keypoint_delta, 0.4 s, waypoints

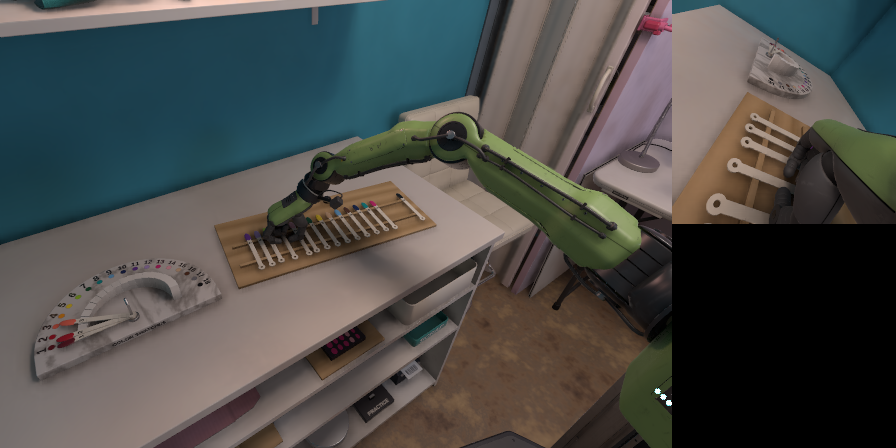R -96 650 705, -2 100 0, -97 -2 -25, 6, tips 17 32 106, 18 62 108, 6 43 74, -10 40 66. Base. Camera 659, 3 64 77, 100 -4 0

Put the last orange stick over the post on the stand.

R500500500494501498506501501t500505500i501493500m500500500r500500500 B500500500
